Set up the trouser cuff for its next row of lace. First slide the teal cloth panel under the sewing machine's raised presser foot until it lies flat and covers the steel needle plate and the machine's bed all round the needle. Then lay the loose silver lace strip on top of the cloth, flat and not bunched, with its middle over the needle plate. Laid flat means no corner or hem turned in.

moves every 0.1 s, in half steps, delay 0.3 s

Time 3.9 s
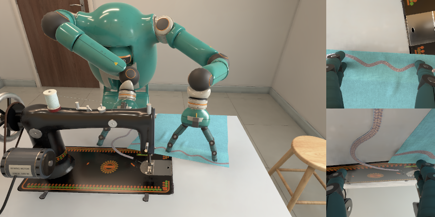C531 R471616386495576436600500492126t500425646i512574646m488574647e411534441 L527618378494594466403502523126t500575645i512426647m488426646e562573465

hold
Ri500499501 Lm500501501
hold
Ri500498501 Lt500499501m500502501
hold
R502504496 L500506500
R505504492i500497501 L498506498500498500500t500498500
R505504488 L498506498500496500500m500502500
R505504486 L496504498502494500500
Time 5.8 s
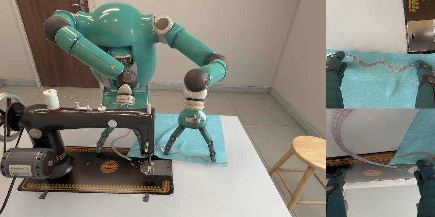C531 R471617378496577436600498492126t500425646i512574646m488574647e411538440 L526618376497594466401502514126t500575646i512426647m488426647e560573463

Lt500499500
hold
Ri500496501
hold
R498504498i500496502 L500504500
R499504492i500496502 L501504494
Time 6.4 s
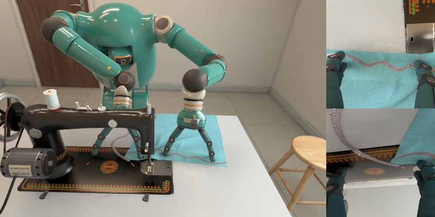C531 R469617375496577436600498492126t500425646i512575646m488574647e410538440 L525618376498594466401502512126t500575646i512426647m488426646e559573462

R500504484 L500504484
R498504478 L500504476
R499504474 L499504472
R499504470 L499504472500496500500
R499506468 L499504472500492500500
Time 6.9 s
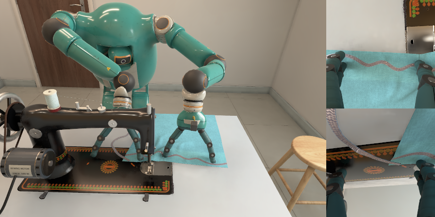C531 R469617373496577436600498492126t500425646i512574647m488574647e410539440 L525618374498594466401502512126t500575646i512426647m488426646e558573461

R500506466 L501504472500490500500
R500504466 L501504472498488500500
R497504468 L501504474498488500500
R493506469 L498504476500490500500m500502501
R491506475 L498504478500492500500
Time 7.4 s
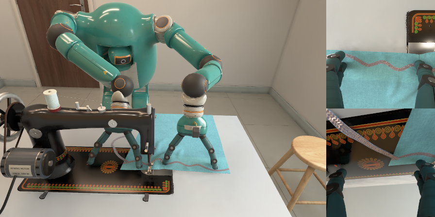C531 R469617364496577436600498492126t500425646i512574647m488574647e413544441 L525618366500594466400502506126t500575646i512426647m488426647e552572456

R490504479 L498504482500494500500
R493504485 L501504488500496500500t500500501
Lt500500501
Lt500499500
hold
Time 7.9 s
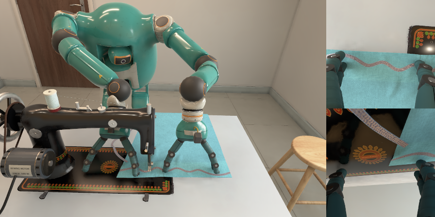C531 R467617358496577436600498492126t500425646i512574647m488574647e416548442 L525618361503594466400502498126t500575646i512426647m488426647e547571451

Lm500499500
hold
L500504500
hold
Lm500501500
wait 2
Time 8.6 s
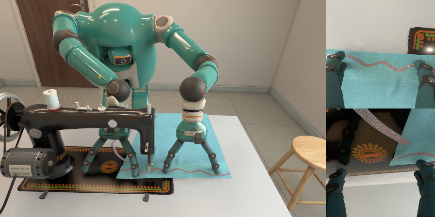C531 R467617357496577436600498492126t500425646i512574647m488574647e416549442 L525618360503594465400502498126t500575645i512426647m488425646e546571451

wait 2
R500498504502498502500 L502488504504498500500t500497500i500503500m500503500
R499490508 L503474512506496501500t500489500i500511500m500512500
R499484512502498502500i500498501 L501468530506494503500t500488500i500512500m500512500
R500480516502496502500i500501500 L501470548506494503500t500489500i500511500m500511500
R500482524504496500500i500502499 L502474562508494501500t500492500i500511500m500511500
R499486532504496500500i500502499 L497478570510492501500t500494500i500511500m500512500
R500488538504496500500 L486484573510492503500t500495500i500511500m500511500
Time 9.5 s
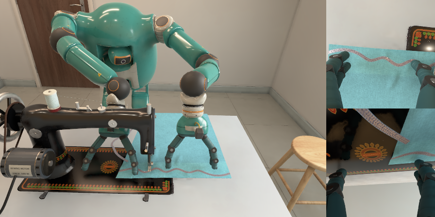C531 R467615359496577436600499493126t500425646i512571648m488574647e414546441 L525614364503595469400502495113t500566646i512436647m488436647e548569452

R500488542504496500500 L477488570510492503500t500494500i500511499m500511498
R497488544504494500500e478464496 L461496562512492503500t500493499i500511494m500512493
R494488544506494501500 L448500555512492503500t500492499i500512489m500513488
R484492539506494501500 L443504550510492503500t500491498i500513485m500513486
R474494534506494501500 L443506548510492501500t500491495i500511490m500511491e493498493
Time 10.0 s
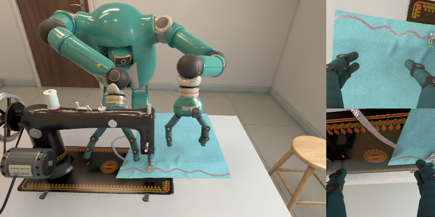C531 R467611368498579439600500497126t500425646i512573647m488574647e407539439 L523608382503597476401501488086t500555646i512452647m488452646e558569459

R467496529506496501500 L441506548510492501500t500491492i500510495m500510496e495482489
R459498524506496501500 L441504550510492503500t500490488i500510498m500509498e491484487
R458500520506494501500 L441506550510492503500t500489489i500511499m500506499e491486487
R458498520504494500500 L441506550510492503500t500491493i500506500m500506500e488488485
R458498520504494500500 L443504548510492503500t500493497i500505500m500505500e486484484
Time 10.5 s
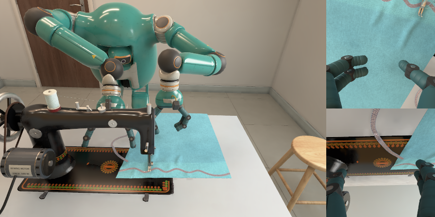C531 R462608378501582442600501503126t500425646i512573647m488574647e398531438 L508609397503599484402500480052t500541641i512471632m488472631e556568458

R458500520506496501500 L443504548510492503500t500494499m500504500e480488482
R460500518506496501500 L441506548510492503500t500495500e480486482
R462502518504494502500 L441508548510492503500t500493500e476492479
R466500515504496502500 L447506545510492503500e474502483
R472506513504498500500 L454510539510494503500t500495500
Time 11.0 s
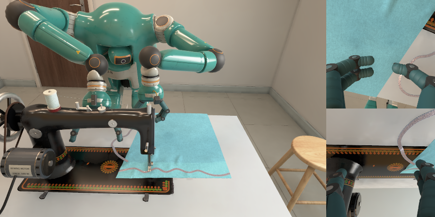C531 R450608383504584446600500508126t500425646i512573647m488574647e385526439 L492610410502600493404500473028t500527629i512482631m488481631e553565454

R483512506502498500500 L463516524t500496498i500504498m500504498
R491522505 L473526511502498500500t500498500i500499500m500501500
R498520502 L479528504i500499500
R500516500 L486526501m500498501
L492516499
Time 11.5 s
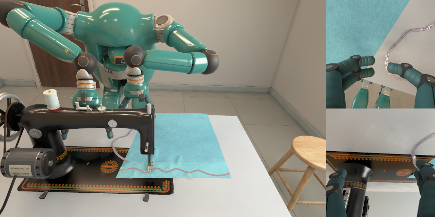C531 R442609387505586449599501511126t500425646i512573647m488574647e377525440 L478613421500600500406500467019t500519629i512483630m488483630e546566450

hold
hold
hold
R502504502500502498500 L500504500500502500500
R504512504500504498500 L502512500
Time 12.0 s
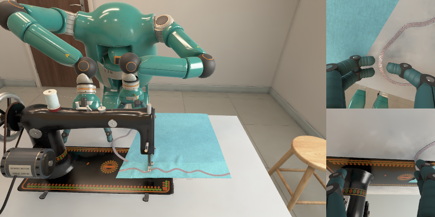C531 R442613387505586449599501511126t500425646i512573647m488574647e377527439 L474618422500600500406500466019t500518630i512483630m488482630e543569449

R503518508500506498500 L502518500500504500500
R503518508500506498500 L502520500
R503516506500504500500 L500518500
R502512504 L500514500
R500510500 L500510500500502500500
R498508500500500500500
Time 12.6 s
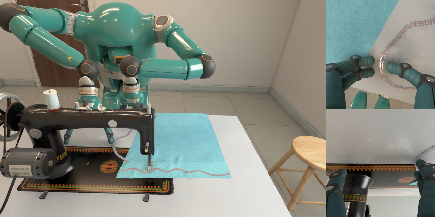C531 R443616389504586449600500508126t500425646i512573647m488574647e377529439 L475621422500600500405500469019t500518630i512483630m488482631e544570450

L502506500500500500500i500500501m500500501
Lt500501501
R500504500
Lt500501501
Li500499501
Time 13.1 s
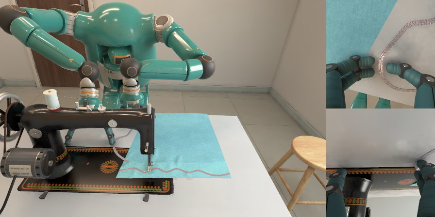C531 R443617389505585448600499507126t500425646i512575646m488574647e378530439 L475622422500600500405500469018t500518629i512483630m488482630e544571450

hold
Ri500498501
L500504500t500496501i500504501m500504501
L500502500
L500502500t500496500i500505500m500505500
Ri500498501 Lt500496500i500505500m500505500
Li500505500m500505500
Lt500497500i500505500m500505500
Lt500497500i500505500m500505500
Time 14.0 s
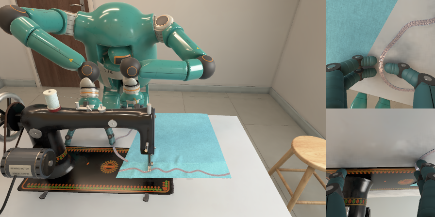C531 R443617389505586448600499507126t500425646i512575646m488574647e378530439 L475622422500600500405500469011t500515630i512487631m488486631e544571450

Lt500496500i500505500m500505500
Lt500496500i500505500m500505500
Lt500496500i500505500m500505500
Ri500497501 Lt500496500i500505500m500505500
Lt500496500
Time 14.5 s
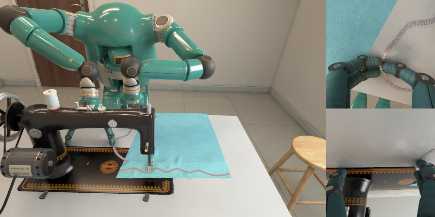C531 R443617389505586448600499507126t500425646i512574646m488574647e377530439 L475622422500600500405500469000t500510629i512494630m488494630e544571450

Lt500496500
L504500498t500499499i500502499m500502499
R504504502500502502500 L512498499500504500500
R510504505 L518492500500508500500t500498498
R513504507500504504500 L524486498500510500500
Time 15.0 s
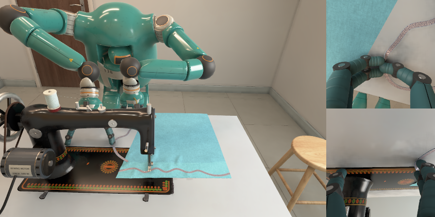C531 R443617389505586448600499507126t500425646i512574646m488574647e378530439 L475622422500600500405500469000t500506630i512498631m488498631e544571450

R513506509502506504500i500499501 L530486497500512500500
R517506510502506502500 L535490496500516500500
R519506510500508502500i500500501 L537494492500520500500
R519506512500510502500 L539498490500524500500
R519506514500510504500 L541500488500524500500
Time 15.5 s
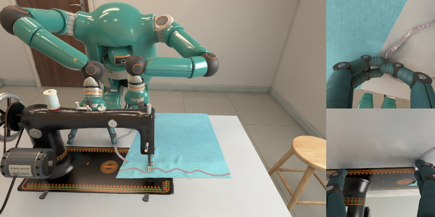C531 R445617391503586448600499504126t500425646i512573647m488574647e380530438 L480620422500600500403500476000t500507630i512498631m488498631e548568452

R519504514500510504500i500499500 L544500484500526500500
R521506514502510504500 L544500482500528500500
R521506514502512502500 L542500480500530500500
R520506516502512502500 L541500476500530500500
R519506514500512504500 L541500474500532500500
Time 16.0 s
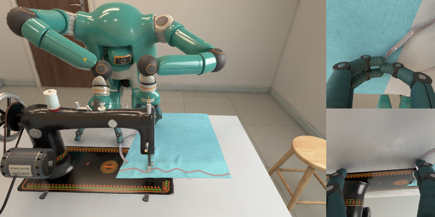C531 R450617394498585448600499495126t500425646i512574647m488574647e386531438 L491619419500600500400500498000t500507630i512498631m488498631e556565456

R519504514500512504500 L537500474500532500500
R517504514502512502500 L533500471500532500500
R515506514502512502500 L529500469500532500500
R515506512500512502500 L527500471500530500500
R515504512500512502500i500500499 L523500472500528500500
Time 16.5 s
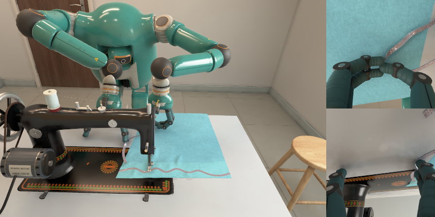C531 R455617397492585448599499483126t500425646i512574647m488574647e393533438 L502619413500600500404500527000t500507630i512498631m488498631e561562459

R513504511502510504500 L519500472500526500500
R509504509502508504500 L515500473498524500500
R507504509502508502500 L510500477498522500500
R505502507502506502500i500500501 L508502481500518498500
R502494504502504502500i500499501e510490503 L507504489
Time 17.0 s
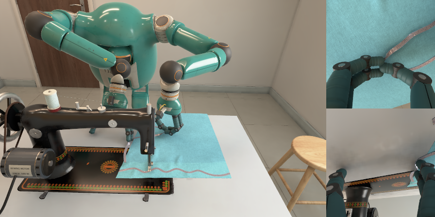C531 R459617400487585450596499472126t500425646i512574646m488574647e399534438 L509619405499600501415499552000t500507630i512498631m488498631e560560459

R500482502 L507504495500502500500
R494470501 L510506497
R490468501 L510506497
R492480501 L506506499
hold
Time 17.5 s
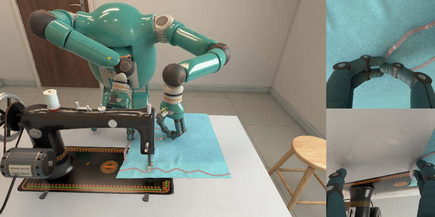C531 R459615401484586451595500468126t500425646i512574646m488574647e402533439 L511619401500600501422500562000t500507630i512498631m488498631e559560458

L500500500
hold
hold
R500496504500494500500 L502500498
R499488512502486500500 L506500499500502500500
R496480518504478500500 L508500497
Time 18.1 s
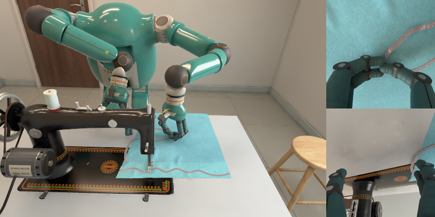C531 R458611402484586451595500468126t500425646i512574647m488574647e400530439 L513620400500600500422500562000t500507630i512498631m488498631e560561458

R496476522506474499500 L508500497500502500500
R494476521508470499500 L510500497500502500500
R494474523508468501500 L510500497500504500500
R494474523506468501500e465472506 L510500497
R494474523506470499500 L512500497500502500500
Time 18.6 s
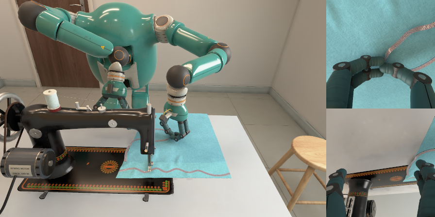C531 R458607405491587452598500482126t500425646i512574647m488574647e394526439 L514620400500600500423500563000t500507630i512498631m488498631e560560459

R494474523508472501500 L512500497500502500500
R496476522508472501500 L510500497500502500500
R496482516506478501500 L508500497500502500500
R497488510504486500500 L506500499500502500500
R499494506
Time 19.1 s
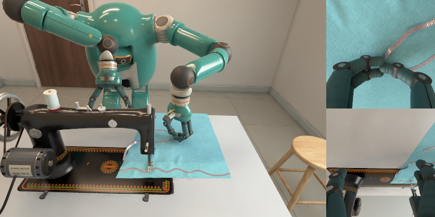C531 R456600412504590456599501511126t500425646i512574647m488574647e384520440 L517620399500600500424500565000t500507630i512498631m488498631e561560459

R500498502500498500500
hold
hold
R500502500
hold
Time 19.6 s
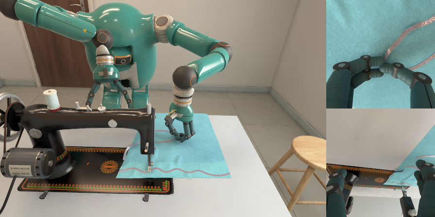C531 R456597414509591460597500523126t500425646i512574647m488574647e380518441 L519620398500600500425500566000t500507630i512498631m488498631e561560460

hold
L498500496500504500500
L497500490500510500500
L496500483500514500500
L494500479498516500500
L494500479498518500500
L494500479500518500500
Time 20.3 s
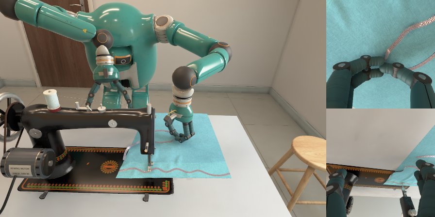C531 R456597414509591460597500523126t500425646i512574647m488574647e380518441 L518620397500600501427500569000t500507630i512498631m488498631e561560459

L494500481500516500500
L494500483500514500500
L497500490
hold
hold
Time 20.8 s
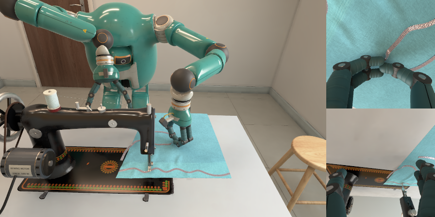C531 R456597414509591460597500523126t500425646i512574647m488574647e380518441 L517620392500600500439500579000t500507630i512498631m488499631e556560455

R497504488500508500500
R495510473500516500500 Lt500501499i500499499m500498499
R494516459500524500500 L500502500500502500500t500508500i500490500m500489500
R493520449498532500500 L500500500t500514500i500483500m500485500
R492522443496534500500e527520493 L500490500500500500500t500515502i500485500m500482501
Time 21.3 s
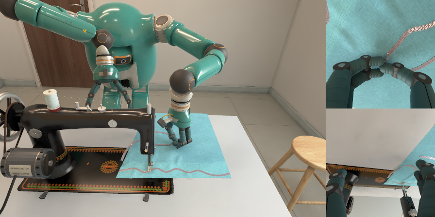C531 R455598413508591460598500521126t500425646i512574647m488574647e380519441 L516620391500600500442500581000t500507630i512498631m488499631e555560454

R490520441496534500500e529516495 L502478500t500510501i500488500m500488500
R490520441498534500500 L503468506
R492522443498534500500 L507464515
R493520449498532500500 L512464517t500500499
R494520457498526500500 L512472517
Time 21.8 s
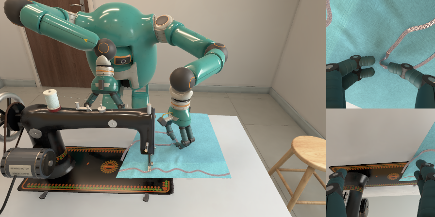C531 R453603400497591458600500493126t500425646i512574647m488574647e386524439 L516618391500600500442500581024t500522631i512482631m488481631e556559454

R496524461498514500500 L509484513
R498528464
R500526466 L500500500
R499524472
R500514484 L500500500
